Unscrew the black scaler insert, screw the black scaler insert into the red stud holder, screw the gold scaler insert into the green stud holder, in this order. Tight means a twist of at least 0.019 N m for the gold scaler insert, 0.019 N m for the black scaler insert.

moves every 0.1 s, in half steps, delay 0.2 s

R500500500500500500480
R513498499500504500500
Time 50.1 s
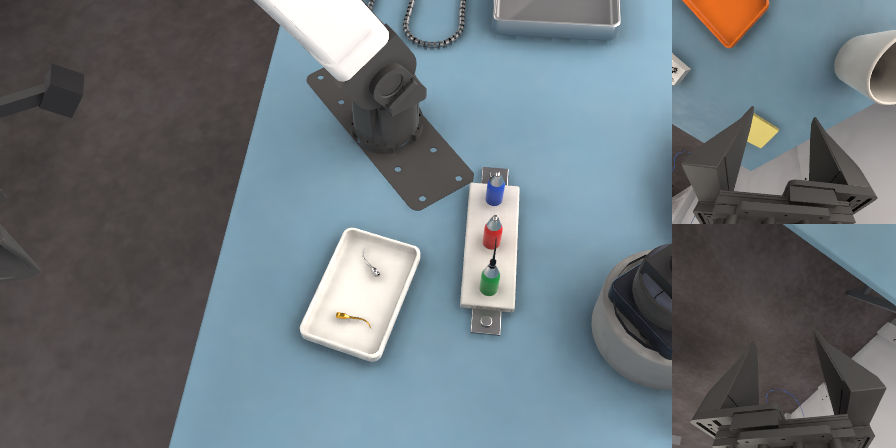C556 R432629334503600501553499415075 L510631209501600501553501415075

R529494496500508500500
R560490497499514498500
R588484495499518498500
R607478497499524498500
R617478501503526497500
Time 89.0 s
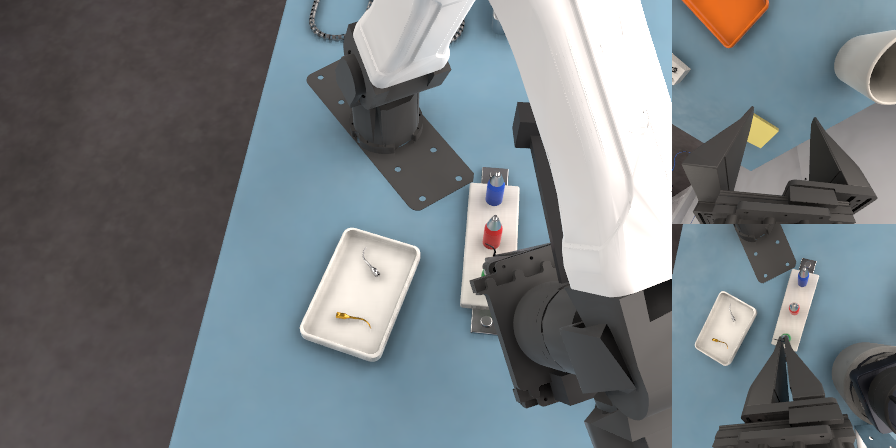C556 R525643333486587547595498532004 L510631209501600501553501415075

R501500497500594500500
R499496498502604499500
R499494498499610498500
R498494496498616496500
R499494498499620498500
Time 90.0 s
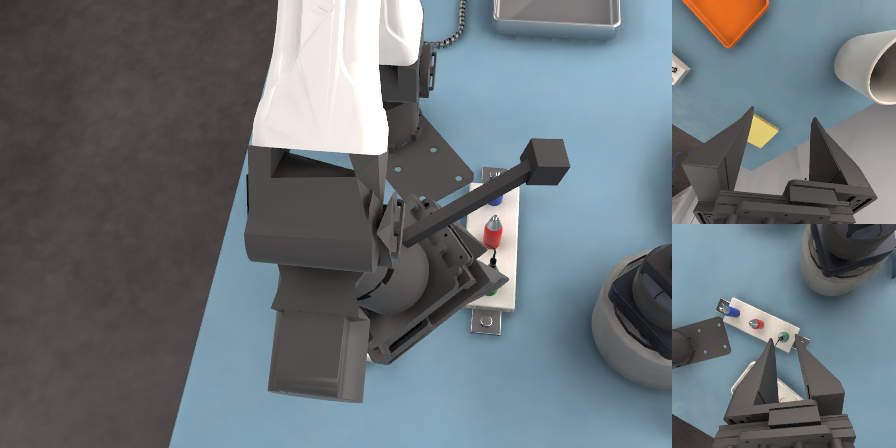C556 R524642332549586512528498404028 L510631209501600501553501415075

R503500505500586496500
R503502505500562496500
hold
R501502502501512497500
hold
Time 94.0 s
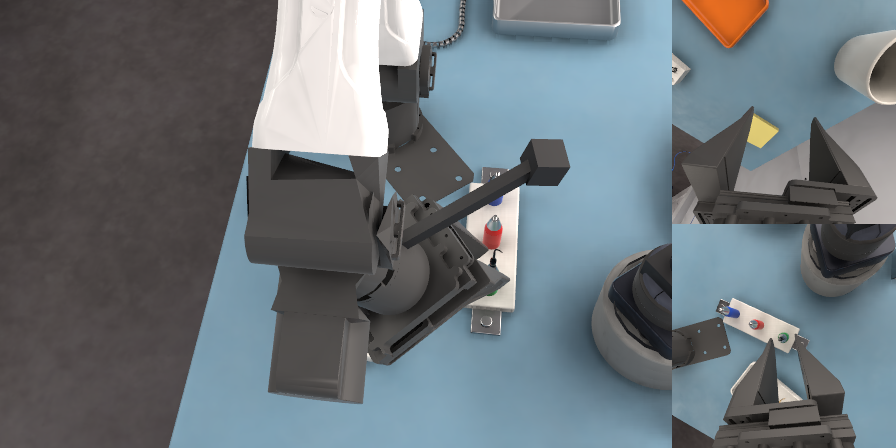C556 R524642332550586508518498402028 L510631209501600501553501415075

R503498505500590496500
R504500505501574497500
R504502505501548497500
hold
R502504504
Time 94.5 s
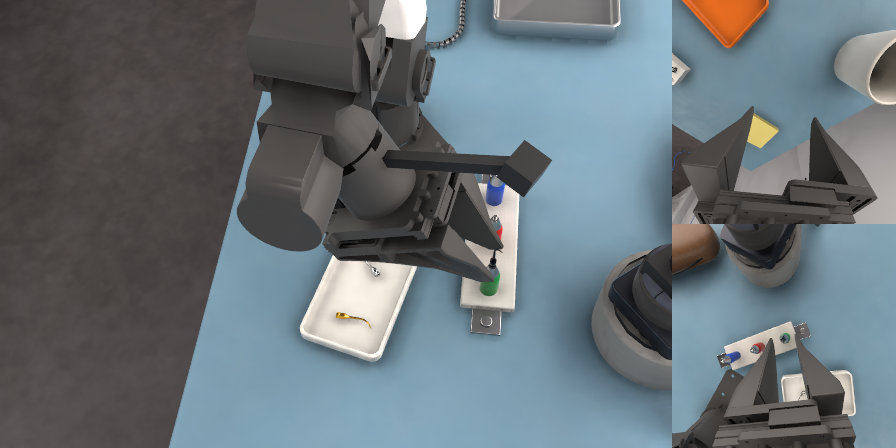C556 R524641332547585478461498408018 L510631209501600501553501415075

hold
hold
R502504504500500500482
hold
hold
hold
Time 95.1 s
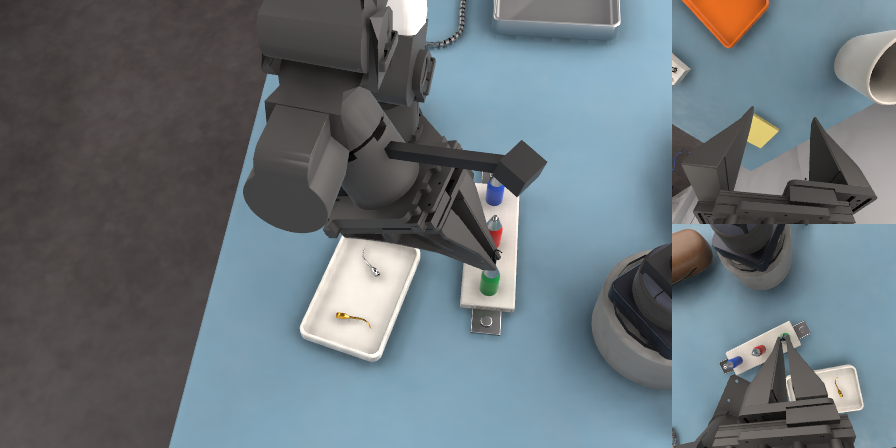C556 R524642333547585477460498409004 L510631209501600501553501415075

R501502502500484500500
R498500501500456500500
R500500500501428502500
R503500501501410502500
R503500501499398503500
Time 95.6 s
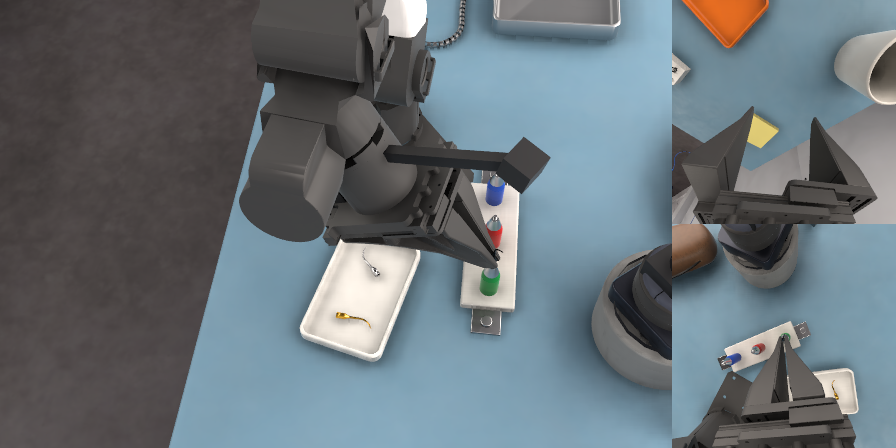C556 R524642333550586485476497403004 L510631209501600501553501415075

R502500499499390503500
R502500499499384503500
R504500498500380500500
R504500498500378500500
R504500498500380500500
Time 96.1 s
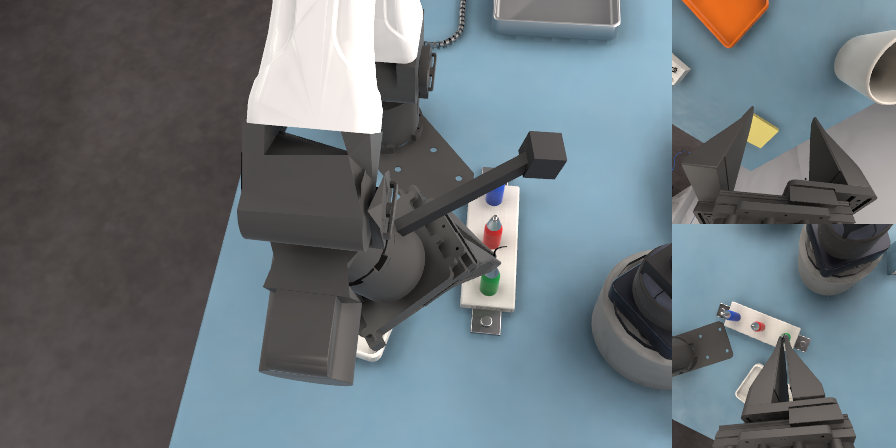C556 R525642333542587527558497418004 L510631209501600501553501415075

R504502500498386501500
R504502500498392501500
R504502500501402502500
R504502500501412502500
R504502500502434499500
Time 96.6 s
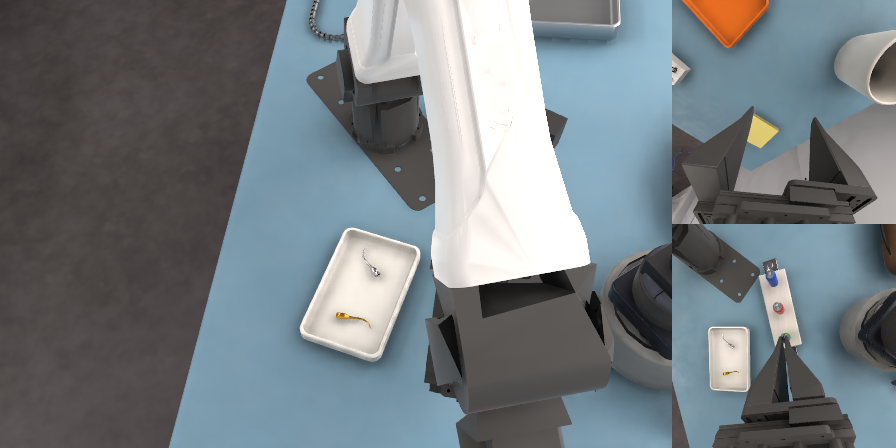C556 R525642333504587548600497498004 L510631209501600501553501415075

R504502500502464499500
R506502499502504499524
R506504499502546499500
R504504498502576499500
R499504498502594499500
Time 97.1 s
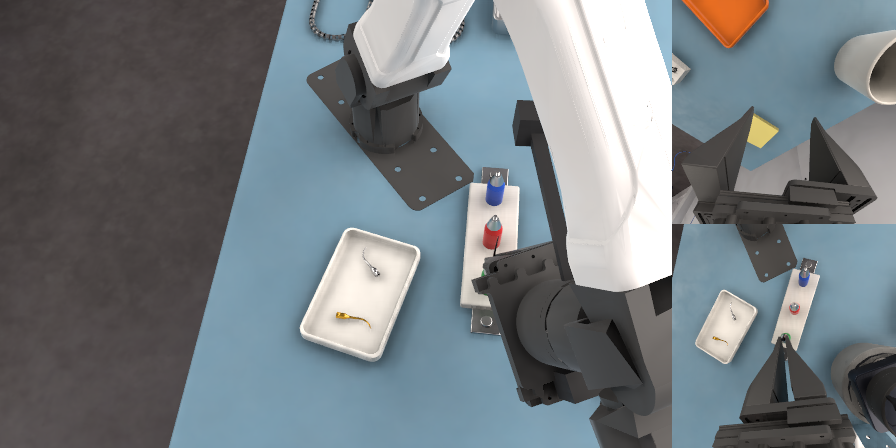C556 R525642333491587548597498522028 L510631209501600501553501415075

R497498499499602498500
R498494496499610498500
R500492496499616498500
R498494496501622497500
R499494498500622496500
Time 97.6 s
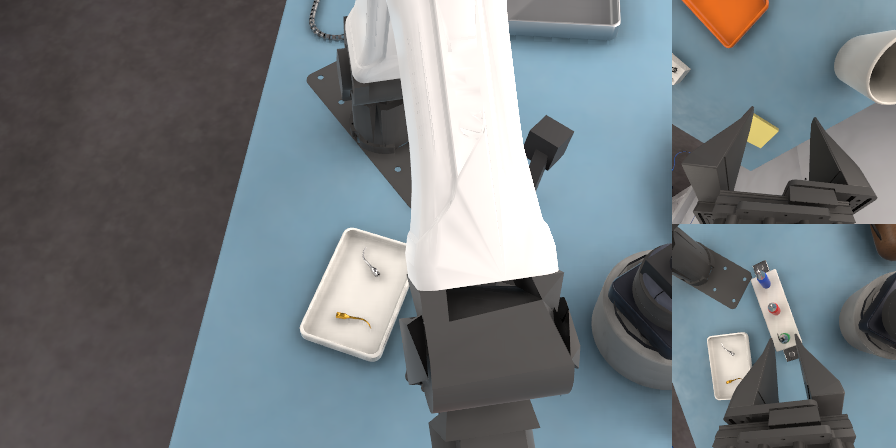C556 R525643332526587543587498451028 L510631209501600501553501415075

R498496501500622496500
R500496500500614496500
R501496502500608496500
R502498504500596496490
R503500507500584496500
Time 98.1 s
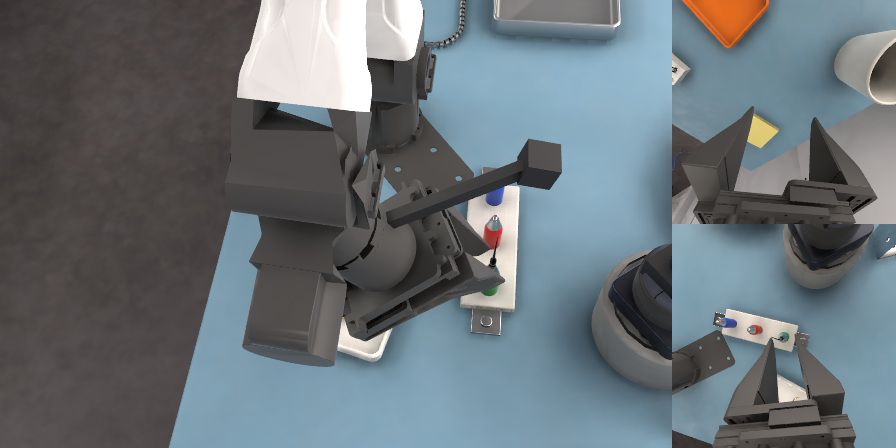C556 R524642332551586503509498400028 L510631209501600501553501415075

R503502505501560497500
R502502504501534497500
hold
hold
hold
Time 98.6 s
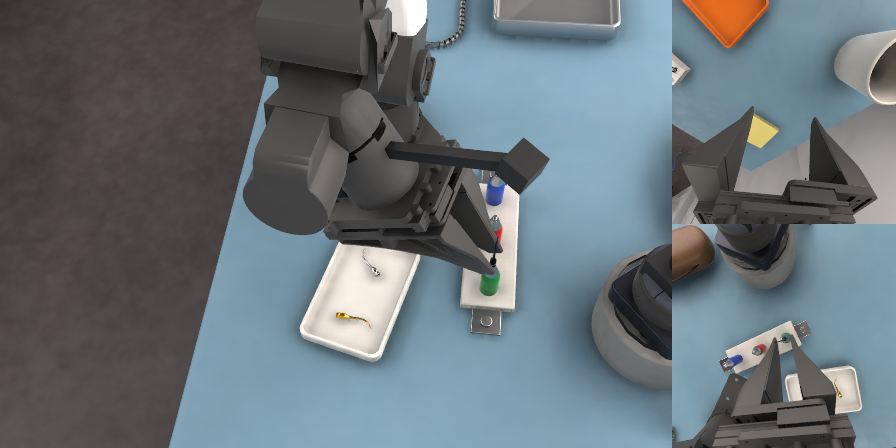C556 R524642333547586478460498408018 L510631209501600501553501415075

hold
R501504502499502498482
hold
R503502503
hold
R501500502502486499500
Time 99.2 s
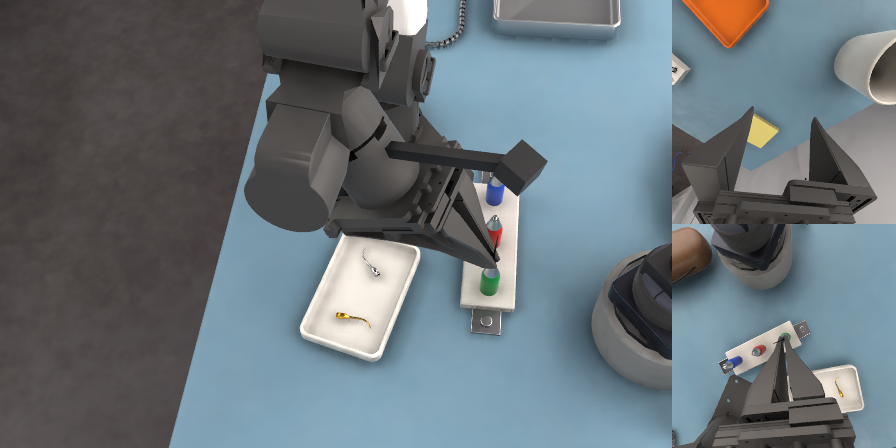C556 R524642333547585477459498409004 L510631209501600501553501415075

R500496500499458498500
R502496499500430500500
R503498501500410500500
R503498501499398503500
R504498498499388503500
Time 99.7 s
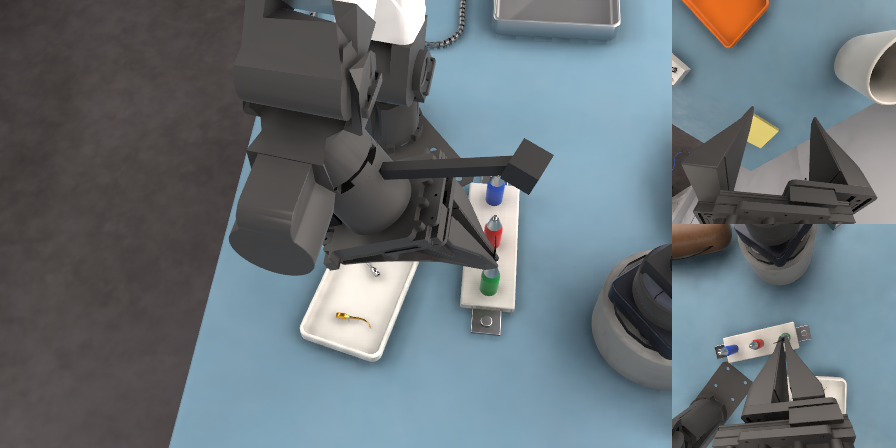C556 R524642333552586496496498400004 L510631209501600501553501415075

R504498498498382501500
R504498498500380500500
R504498498500378500500
R504498498500380500500
R504498500500384500500
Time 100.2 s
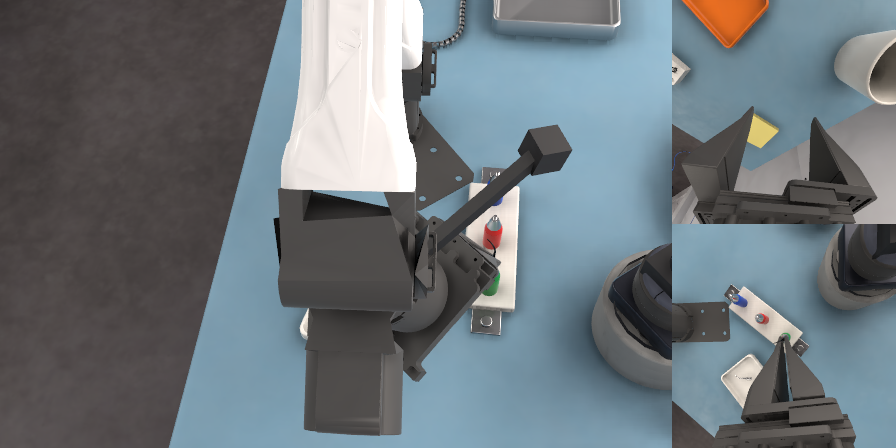C556 R525643333533587538579497438004 L510631209501600501553501415075

R504498500498392501500
R504498500500400500500
R504498500500412500500
R504498500502434499500
R504498500502464499500
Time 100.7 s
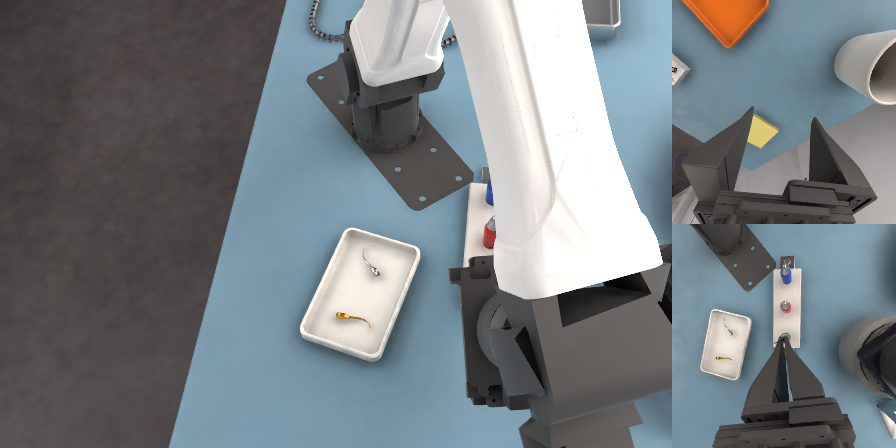C556 R525643333493587548598498519004 L510631209501600501553501415075

R504498500502504499524
R504500498500546500500
R504500498501576497500
R501498497501594497500
R500494500501602497500
